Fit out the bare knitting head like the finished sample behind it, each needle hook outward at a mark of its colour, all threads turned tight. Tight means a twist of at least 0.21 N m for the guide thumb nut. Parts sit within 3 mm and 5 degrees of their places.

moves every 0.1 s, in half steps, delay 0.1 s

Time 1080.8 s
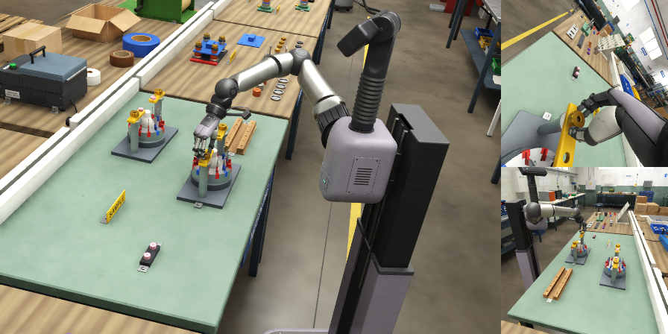C531 R491710614500600500446499416028t512519604i520560605m504559605r492536546e558654681

Rt501498500m501502500r500497505
Rr500498505
Rr500500504
Rr500501504
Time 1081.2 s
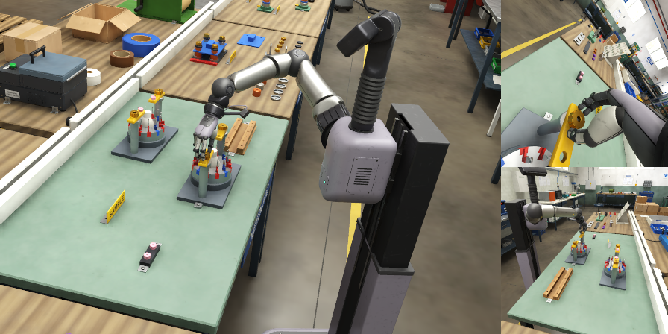C531 R491710614500600499454499411035t512515604i520563605m505563605r492533552e557655681

hold
hold
R500500498
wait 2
R502500498t500505500i499494500m500495500
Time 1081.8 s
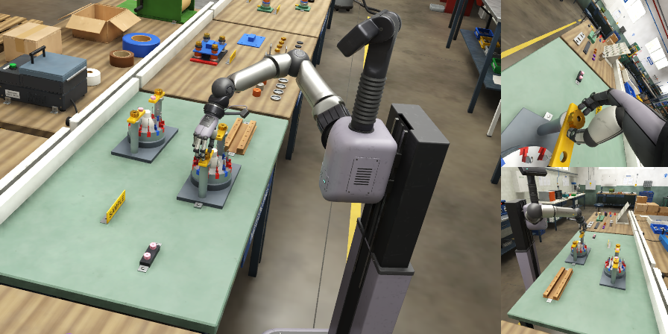C531 R491710614500600499454499411035t513515604i520563605m505563605r492534556e557655681

hold
Rm500495500
Rt500504500i500494500m500495500
Rt500499500i500499500m500499500
Rt501511497i499494498m500495498r500500499
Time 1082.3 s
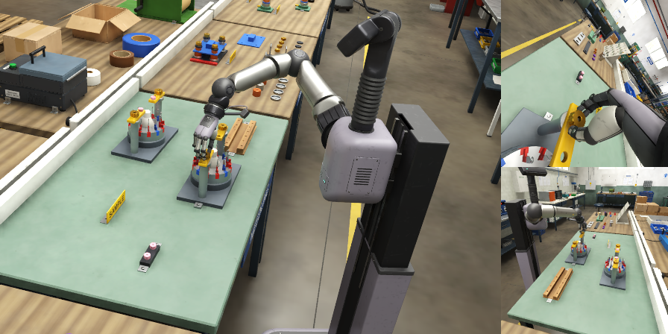C531 R491710614500600499454499411026t513519605i520558606m505557606r492534556e557655681

Rt502523492i499489496m500490495r500500497
Rt503530489i498485495m499486494
Ri498485495
Ri498484495m499486495r500500498
R500498498502506500500t503528489r500500498
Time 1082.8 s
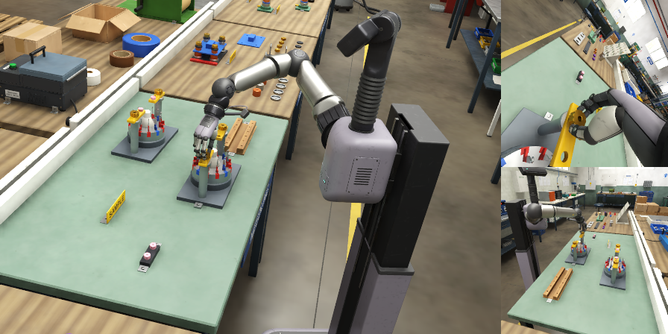C531 R491710614500600499454499411022t513522604i520557605m504556605r492534553e557655681

R500498498500514500500r500500498
R500498498500528500500
R500498498500546500500r500500498
R500498498500558500500e517468494
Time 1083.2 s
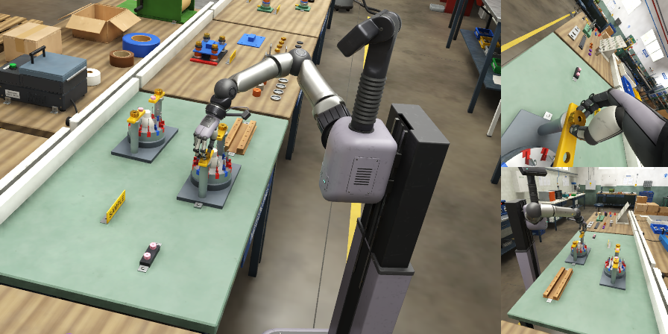C531 R491710614500600500444500417022t511522604i521556605m504556605r492534551e558654681

R500498498500564500500
R498498500500566500500m500486493r500501498e508452479
R498498502500566500500t510529488m500485493
R498498502500566500500
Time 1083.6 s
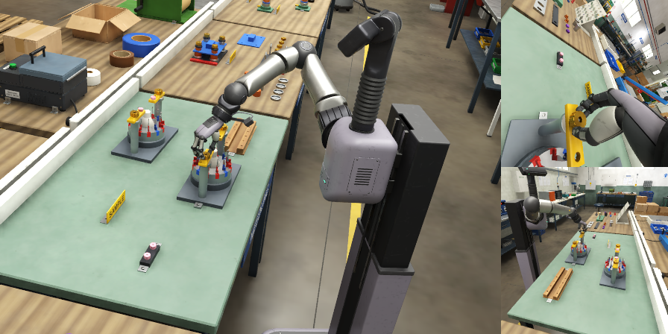C531 R492710614500600500416500445021t506522603i521555605m504557605r492535548e561647679

R498498504500568500500t513528489r499501499
R498498504500568500500
R498498504500568500500t514528489i496486495e482462460
R500498504500564500500
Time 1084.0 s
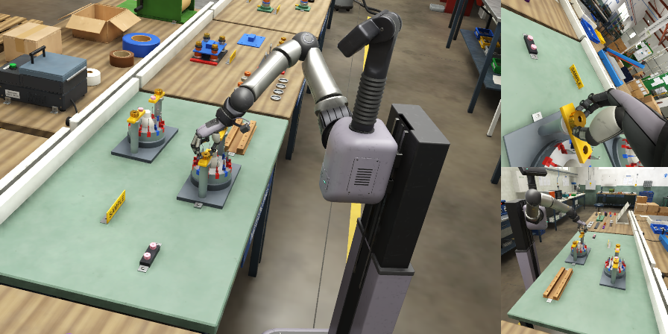C531 R491710614500600500401500483021t509522604i522555605m504556605r491536547e560638672

R500498502500556500500
R502498502502548500500i496484494m500488495
R502498502502544500500
R502498502500542500500
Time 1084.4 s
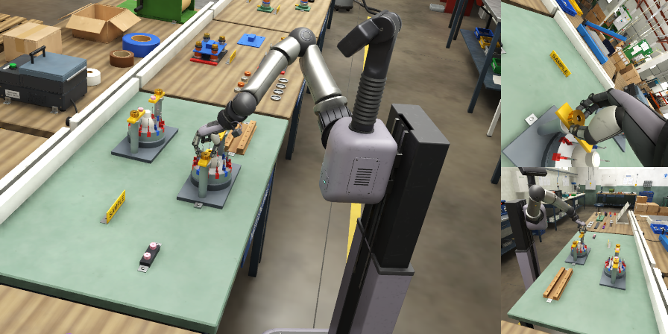C531 R492710614500600500401500514021t512522604i522556605m504555605r491536547e557632665

R502498502500542500500
R502498502500542498500
R502498502500544498500e478488465
R502498502500536498500t510529487
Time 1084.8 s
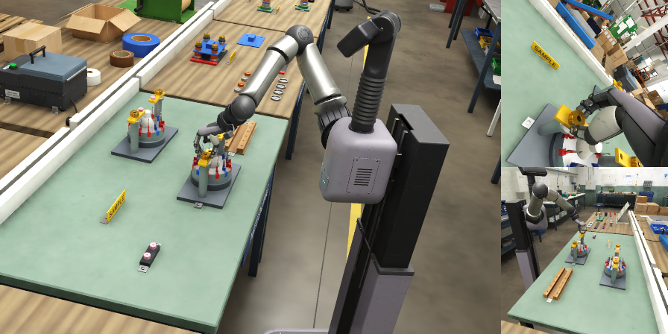C531 R492710614500600500409500541021t511522604i521556605m504555605r491536547e553629658

R504498502500522500500
hold
hold
hold
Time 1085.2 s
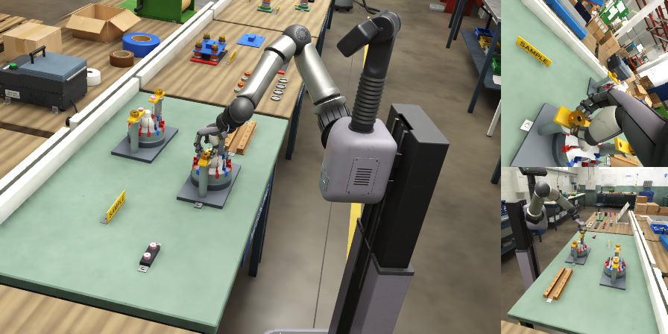C531 R492710614499600499414500552021t510522604i521556605m504555605r491536547e551628655

R504498502502514498500
R504498502502524498500t512529488i496483494m500487494
R504498502500530498500
R504498502500530498500
R504498502500522500500
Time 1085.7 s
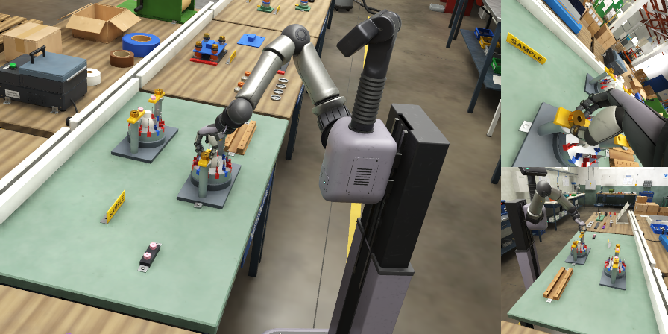C531 R492710614500600500420500560021t510522604i521556605m504555605r491536547e550627652

hold
Rt514530487
hold
Rm500490495
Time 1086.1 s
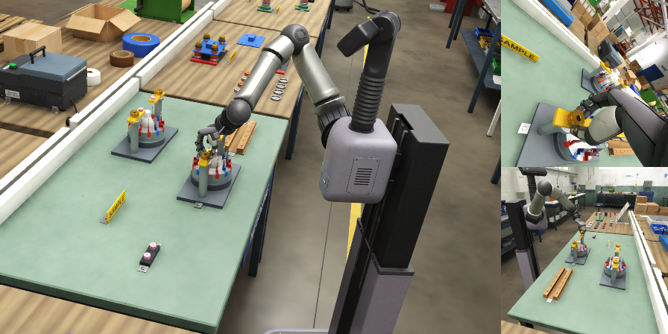C531 R492710614499600500426499567021t511522604i521556605m504554604r491536547e549626650

R502498498500504498500
R502498498500514498500
R502498498500524500500
R502498498500530500500e488502481
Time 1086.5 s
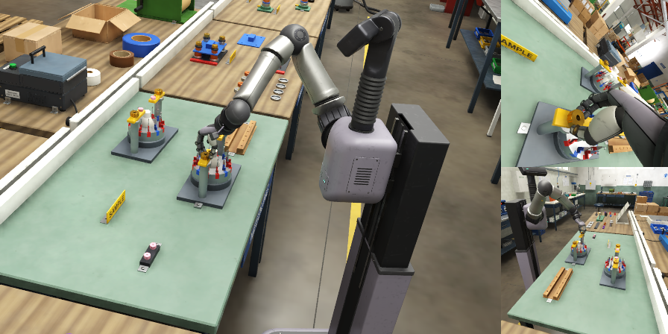C531 R492710615500600500429500570020t511522604i521556605m505554604r491536547e549626649

R500498496500530500500
Rt514530487i496481493m500491497
R500498496500510500500
hold
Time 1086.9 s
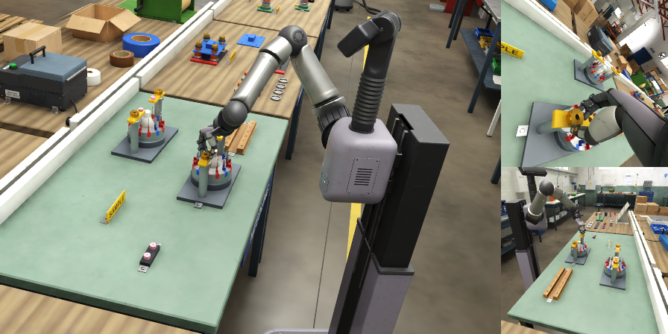C531 R493710615500600500439500580019t511523604i520557605m504552603r491536547e547626646

hold
Rt511522492i498486495m500495498
Rt504508499i499495499m500498500
Rt500499500i500501500m500501500
R496498496t500498500i500502500m500502500
Rt501497500i500503500m500503500
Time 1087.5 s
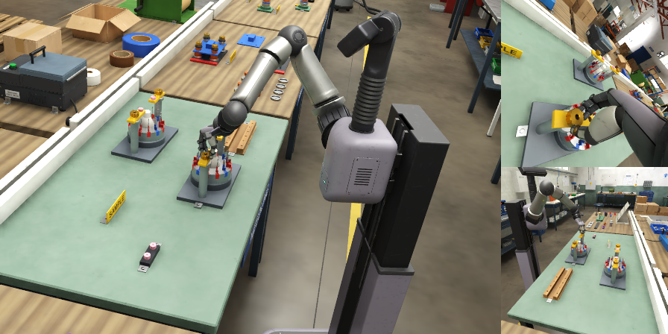C531 R492710615500600500440500580021t510522604i519558606m504552604r491536547e547626646

Rt502496500i500504500m500504500
Rt503493500i500506500m500510501r500499504
Ri500504500m501511501r501498505
Rt501497500m501507501r501498506
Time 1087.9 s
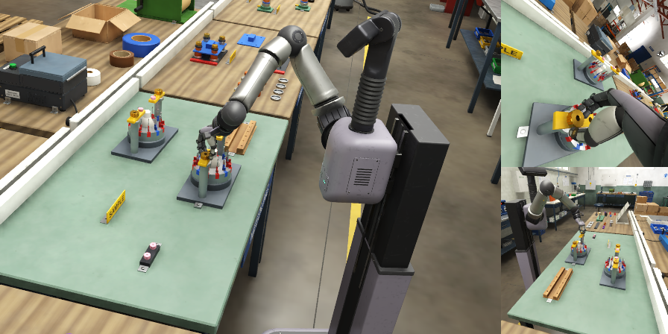C531 R492710614500600500440500580030t511517604i519562606m504557604r491536548e547626645

Rr500499504
Ri501500500r500500503
Rr500500502
hold
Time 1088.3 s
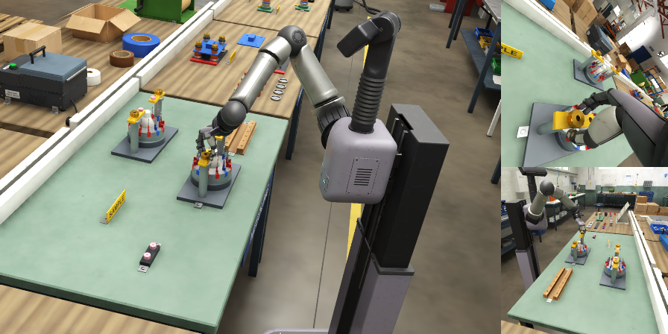C531 R492710614500600500440500580038t512514604i519564606m505565605r492534554e547626645

Rr500500501
R502494498
R502478496500498500500
R499462492500490500500
R488460464500472500500
R475472435500454500500e493500491
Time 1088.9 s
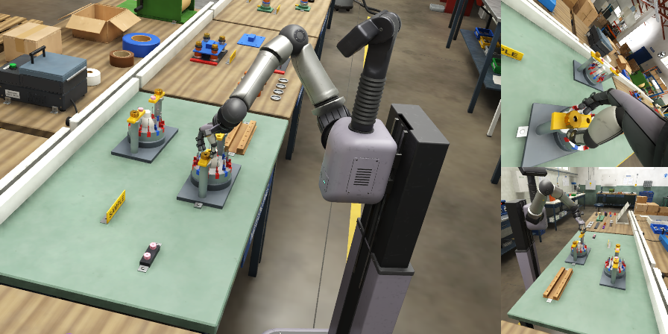C531 R492707614500600500439500579038t512514604i520564606m505564605r492534555e548625646

R464500407500450500500e468510466
R458524393500454500500e450518446
R456540386500458500500e443524433
R456546386500458500500e443530431
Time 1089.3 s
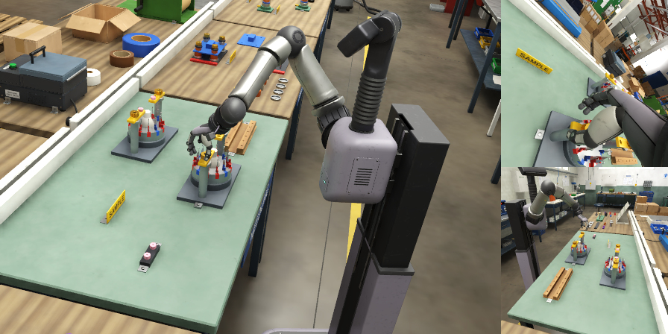C531 R486706600500600500419500559038t512514604i520564606m505564605r492534555e544626641

R458550389500456502500e445538431
R458550389498456502500e449542434
R458550389498454502500e453548434
R458550389498454500500e457554435
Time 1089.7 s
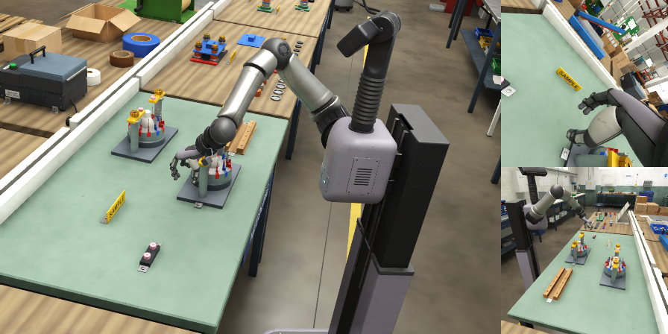C531 R478714580500600501406500535038t512514604i520564606m505564605r492534555e534633628

R458552389500456500500e459560435
R458550389500456502500e463566433
R458550389498460502500e467572432
R458552391498464502500e474580429
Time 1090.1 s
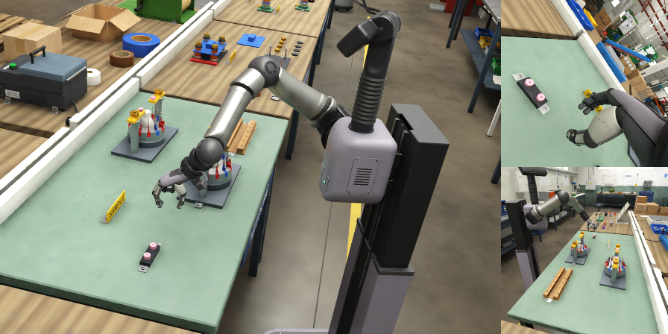C531 R470724559501600501400501507038t512514604i520564606m505564605r492534555e526643616

R457554395498464502500e478588431
R463556403500462502500
R474550431500464502500
R485540458500468502500
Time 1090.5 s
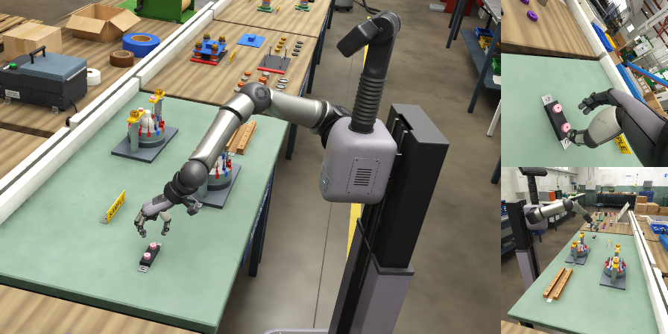C531 R463734540501600500401501483038t512514604i520564606m505564605r492534555e522659603

R494522483498480502500
hold
hold
R500500500500500500500
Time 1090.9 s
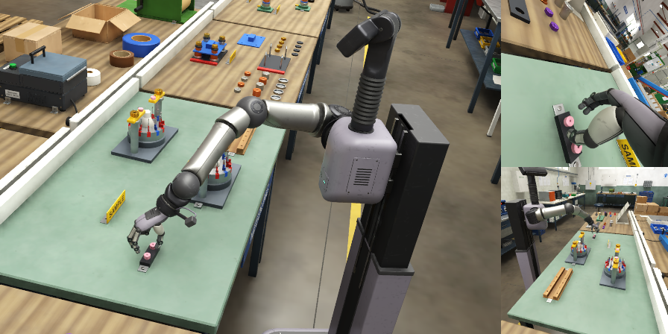C531 R461739534500600500405500469038t512514604i520564606m505564605r492534555e521665600

hold
hold
R502510498t500503501i500497500m500497500
R503520494t501506500i499496500
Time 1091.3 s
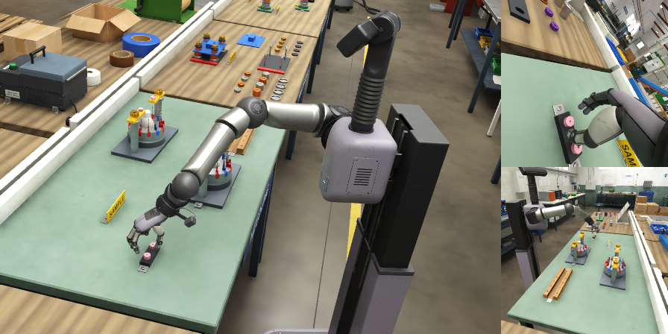C531 R460739535500600500405500469038t512514604i520564606m505564605r492534555e521666600

R503526494t500503500i500498500
R502524496t501508499i499496499m500496499r500500499
R502518500t500499500i500501500m500500501r500500501
Ri500501500m500501500r500500501
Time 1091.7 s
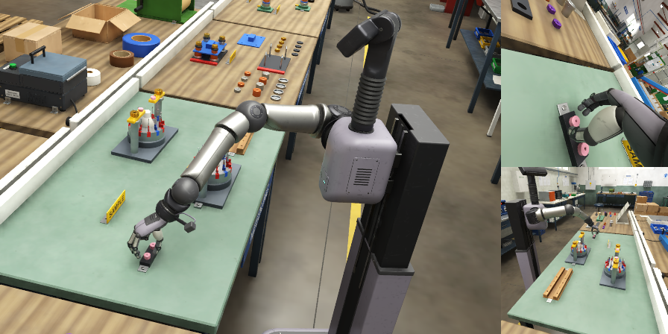C531 R461744534500600500405500469030t513519604i520561605m505561605r492534555e521668599

R502500500
hold
Rr500500499
hold
hold
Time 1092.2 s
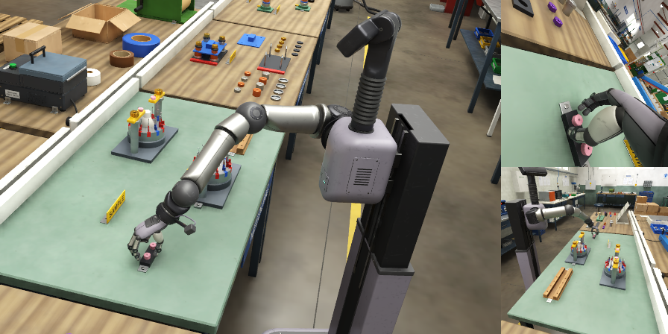C531 R461745534500600500405500469032t513517604i520562605m505562605r492534556e521669598

hold
hold
R502498502
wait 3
R502498498t500504500i500496500m500496500
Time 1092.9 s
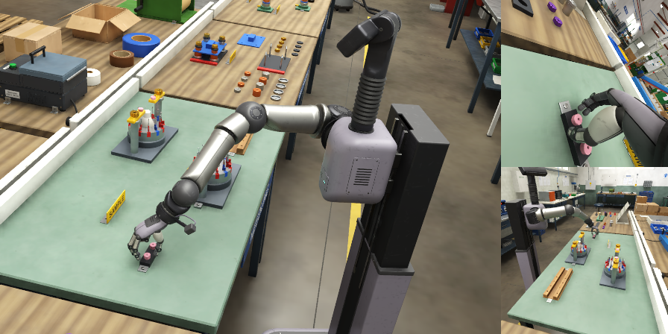C531 R461745534500600500405500469032t513517604i520562605m505562605r492534555e521669599

Rt500505500i500495500
Ri500495500m500495500
Rt500504500i500495500m500495500
Rt500503500i500495500m500495500
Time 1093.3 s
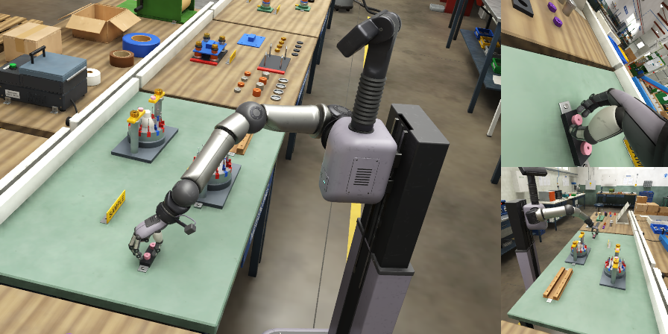C531 R461745534500600500405500469023t513522604i520557605m505558605r492534555e521669599

Rt500503500i500495500m500495500
Rt500503500i500494500m500495500
Rt500504500i500494500m500495500
Rt500504500i500494500m500495500
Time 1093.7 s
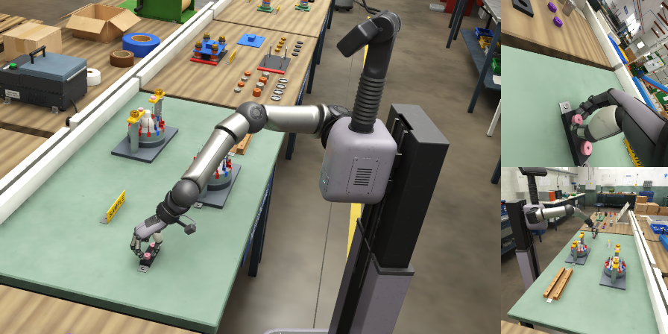C531 R461745534500600500405500469014t513524604i520551606m505552605r492534555e521669599

Rt500501500i500498499m500499500
Rt500505499i499497499m500499499
Rt501508497i499496498m500498498r500500497
R502496500
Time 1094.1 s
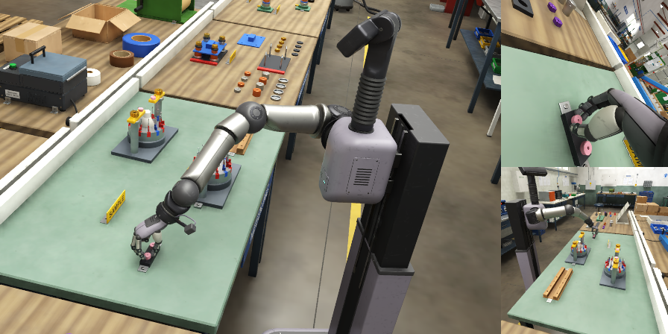C531 R461745534500600500405500469013t512524605i520549606m505550605r492534555e521669599

R502482500t501509498i499494499m500496499
R502466504500496500500t501508498i499494498r500500498
R510454521500484500500r500500498
R517446544500472500500r500500498e492450574
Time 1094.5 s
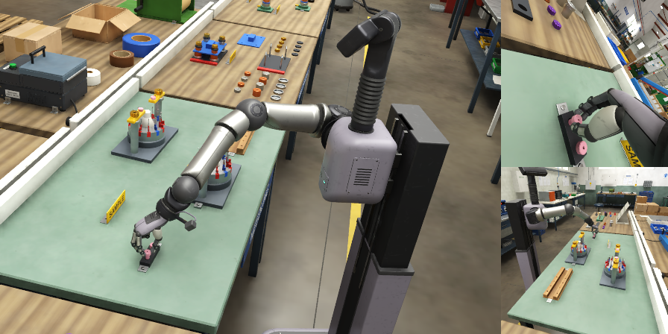C531 R461741534500600500405500467012t513525604i520549606m506550605r492534552e521667599

R528442572500468500500e495438602
R536438591500468500500r500501498e503436619
R541440603500470500500e514438626
R543442605500470500500e524450629
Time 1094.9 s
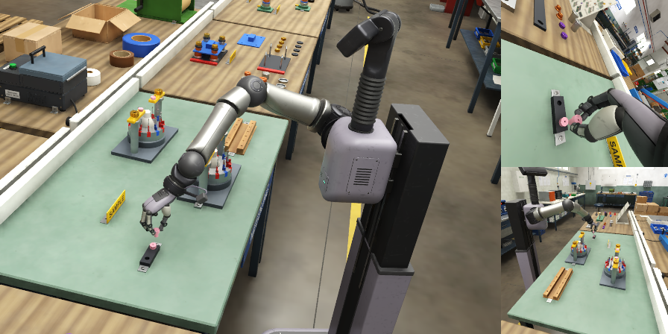C531 R465731548500600500414500450012t513525604i520549606m506550605r492534549e520656616

R544444608500468498500e531466632
R542444607500466498500e539482633
R542444607500464498500e548496632
R542444607500464500500e554512629
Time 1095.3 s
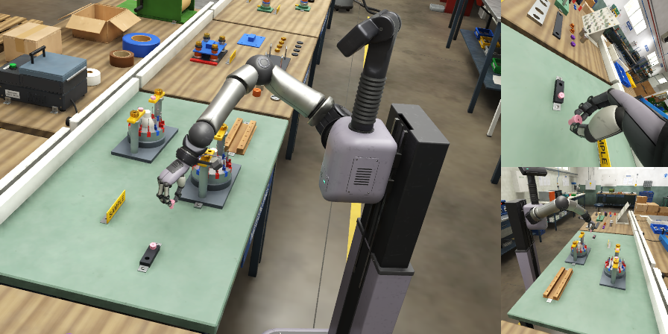C531 R473721568500600500426500433012t512525604i520549606m506550605r492535549e526649640

R542446607502464500500e559524621
R543444605502464498500e562534612
R543446605502464498500
R540444607500464498500
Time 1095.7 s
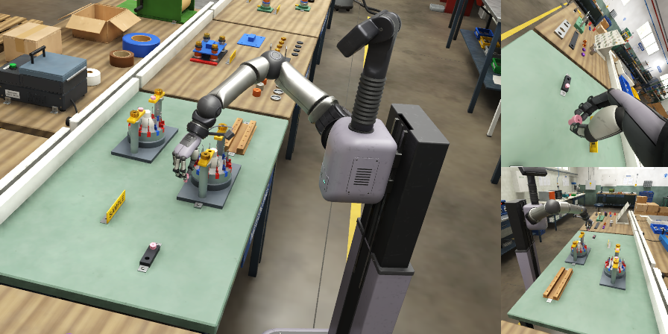C531 R480711587499600500442500418012t512525604i520549606m506550605r492535549e536652662

R540444607500464498500
R542446607500464498500
R542452609502462498500
R542466609502460498500
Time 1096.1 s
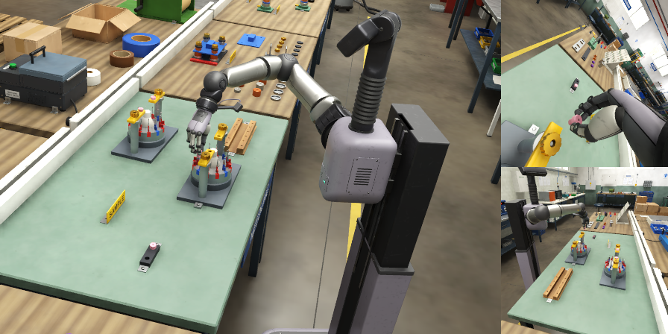C531 R487702605500600499459499409012t512525604i520549606m506550605r492535549e548658677

R537498599500454498500
R531532580500452498500
R518550550500460498500
R510548521502476498500
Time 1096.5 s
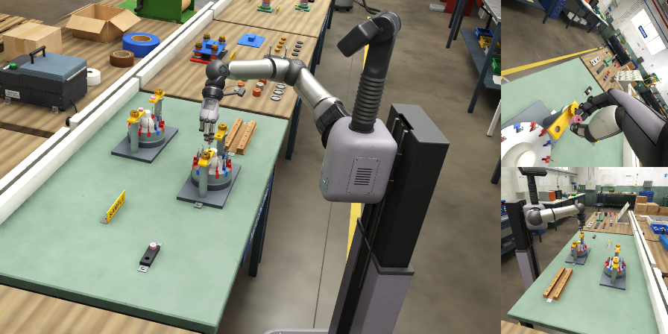C531 R494702624500600499489499401012t512525604i520549606m506550605r492535549e557664684

R502530504
R502514498
Rt502508498r500501499
R502500498500500500500
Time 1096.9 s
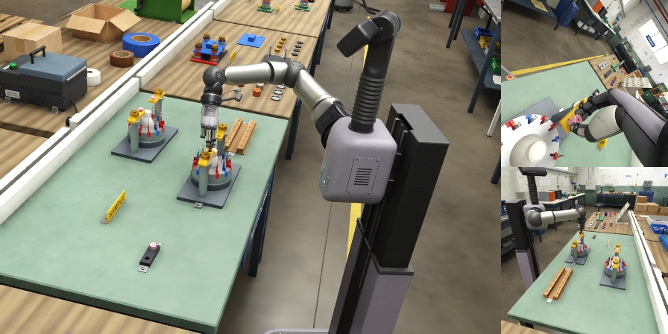C531 R494707626500600500496500400012t513525604i520549606m506550605r492535549e557666684

hold
R500498498
R498498498
R498500496498500500500
